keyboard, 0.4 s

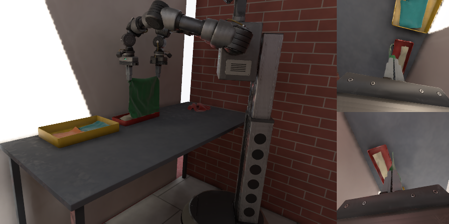R -62 153 1537, -2 100 -2, 76 0 -65, 2. L -217 154 1351, 2 100 3, -76 0 64, 2. Base. Camera 448, 1 25 97, 100 -4 0

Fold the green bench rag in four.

R> d7 f13 s5 x2 L> d6 f13 s6 x2
